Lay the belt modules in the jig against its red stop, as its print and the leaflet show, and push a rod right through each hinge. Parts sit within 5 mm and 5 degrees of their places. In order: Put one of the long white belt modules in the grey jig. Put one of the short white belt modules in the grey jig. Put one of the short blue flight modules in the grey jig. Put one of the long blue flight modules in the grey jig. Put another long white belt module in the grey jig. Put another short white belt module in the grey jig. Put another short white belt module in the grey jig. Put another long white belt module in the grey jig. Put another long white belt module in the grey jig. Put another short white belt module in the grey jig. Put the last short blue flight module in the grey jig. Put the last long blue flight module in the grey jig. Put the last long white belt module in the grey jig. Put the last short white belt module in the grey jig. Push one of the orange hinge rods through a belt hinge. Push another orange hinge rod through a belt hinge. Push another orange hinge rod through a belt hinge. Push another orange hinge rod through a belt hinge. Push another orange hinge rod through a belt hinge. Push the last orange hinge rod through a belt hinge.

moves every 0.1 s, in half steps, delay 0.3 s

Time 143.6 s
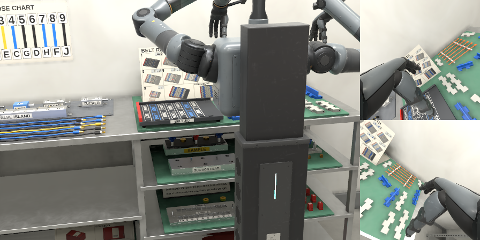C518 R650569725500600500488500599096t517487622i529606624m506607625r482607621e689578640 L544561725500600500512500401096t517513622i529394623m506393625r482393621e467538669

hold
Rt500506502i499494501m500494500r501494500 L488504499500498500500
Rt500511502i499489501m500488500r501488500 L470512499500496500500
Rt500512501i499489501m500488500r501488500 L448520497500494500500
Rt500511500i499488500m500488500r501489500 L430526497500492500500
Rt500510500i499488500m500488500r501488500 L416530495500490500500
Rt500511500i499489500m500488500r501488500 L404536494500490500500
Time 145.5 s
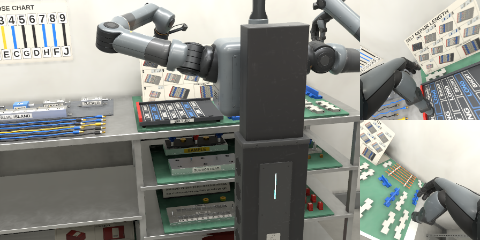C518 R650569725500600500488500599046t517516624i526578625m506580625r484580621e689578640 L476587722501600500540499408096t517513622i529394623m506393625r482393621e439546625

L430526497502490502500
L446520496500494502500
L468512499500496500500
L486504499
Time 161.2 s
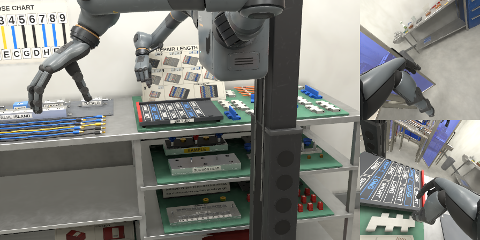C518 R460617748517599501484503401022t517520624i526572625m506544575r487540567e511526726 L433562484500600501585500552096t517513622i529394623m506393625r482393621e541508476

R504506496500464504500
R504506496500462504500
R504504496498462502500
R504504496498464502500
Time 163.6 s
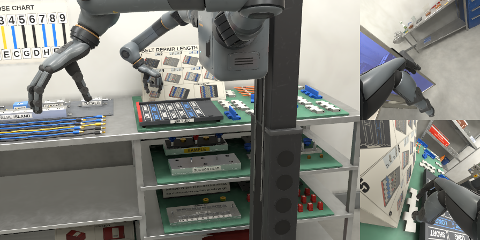C518 R465629760500600499599499490022t517520624i526572625m506544575r487540567e503534724 L433562484500600501585500552096t517513622i529394623m506393625r482393621e541508476

hold
R502500500
R498502500
R486512497500498500500
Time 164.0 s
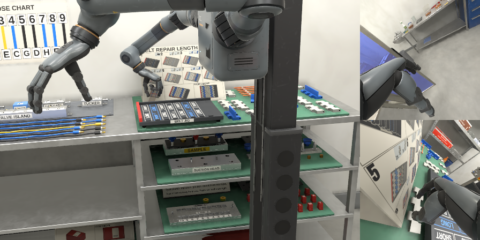C518 R465633761500600500600500493022t517520624i526572625m506544575r487540567e502538724 L433563484500600501585500552096t517513622i529394623m506393625r482393621e541508476

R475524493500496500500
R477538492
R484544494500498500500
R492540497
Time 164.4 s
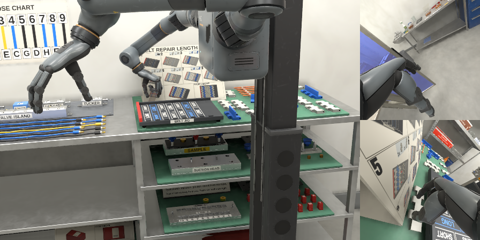C518 R463635760500600500600500494022t517520624i526572625m506544575r487540567e501539723 L433562484500600501585500552096t517513622i529394623m506393625r482393621e541508476

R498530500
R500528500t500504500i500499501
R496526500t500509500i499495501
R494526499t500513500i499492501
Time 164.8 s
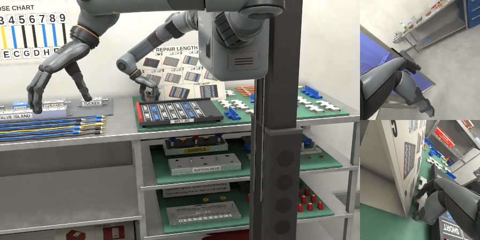C518 R460641759501600501600499494021t517520624i526571624m506544575r487540567e496547720 L433563483500600501585500552096t517513622i529394623m506393625r482393621e541508476

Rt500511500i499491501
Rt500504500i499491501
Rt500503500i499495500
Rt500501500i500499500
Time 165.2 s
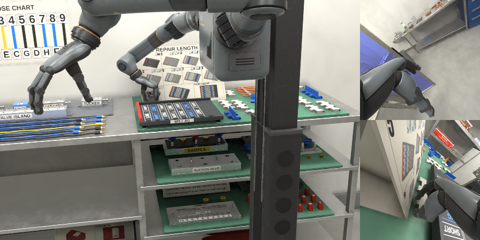C518 R461641759502600501600498494012t516527624i525568624m506544575r487540567e495548720 L434563483500600501585500552096t517513622i529394623m506393625r482393621e541508476

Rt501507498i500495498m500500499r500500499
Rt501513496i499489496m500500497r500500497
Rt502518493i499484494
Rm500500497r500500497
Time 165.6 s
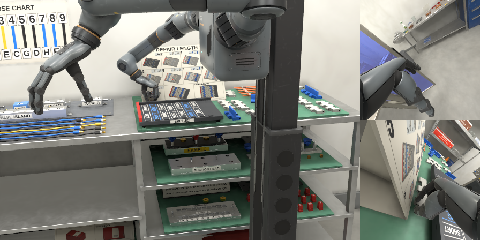C518 R461641760502600502600498494002t517533624i525559624m506544575r487540567e495548720 L434563483500600501585500552096t517513622i529394623m506393625r482393621e541508476

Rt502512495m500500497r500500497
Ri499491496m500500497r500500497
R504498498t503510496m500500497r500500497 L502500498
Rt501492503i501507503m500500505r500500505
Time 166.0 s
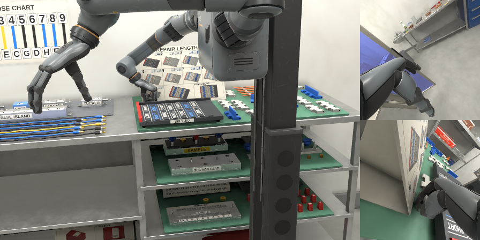C518 R459645759501600500600499495000t516543621i524551622m506544571r487540563e495550719 L433562484500600501585500553096t517513622i529394623m506393625r482393621e541509476

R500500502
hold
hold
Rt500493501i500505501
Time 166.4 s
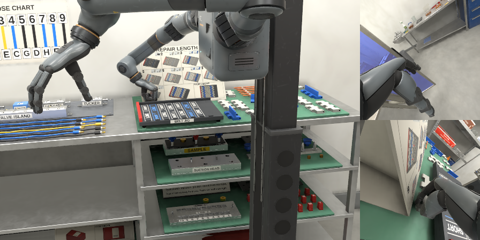C518 R460645759500600500600500495000t516540622i524553623m506544572r487540563e495549720 L433562483500600501585500553096t517513622i529394623m506393625r482393621e541509476

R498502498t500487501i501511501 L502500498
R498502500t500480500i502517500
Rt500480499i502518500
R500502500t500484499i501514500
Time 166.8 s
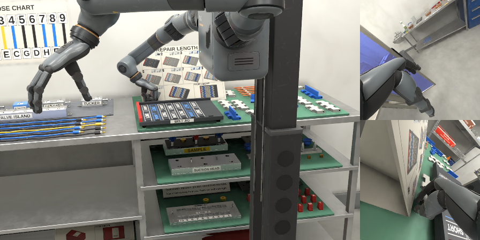C518 R460644759500600500600500495001t517534623i525559625m506544575r487540567e495549720 L433562484500600501585500552096t517513622i529394623m506393625r482393621e541509476

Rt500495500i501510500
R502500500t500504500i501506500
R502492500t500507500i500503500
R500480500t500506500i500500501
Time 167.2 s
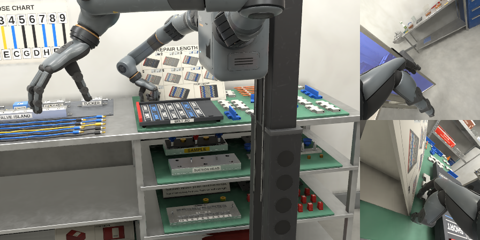C518 R460644759500600500600500495030t517513623i526576624m506544575r487540567e495549720 L433562483500600501585500552096t517513622i529394623m506393625r482393621e541508476

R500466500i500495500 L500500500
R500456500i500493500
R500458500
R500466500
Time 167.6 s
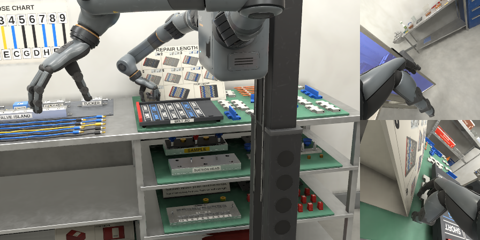C518 R460642759500600500600500495026t517519623i527580625m506544575r487540567e496548720 L433562484500600501585500552096t517513622i529394623m506393625r482393621e541508476

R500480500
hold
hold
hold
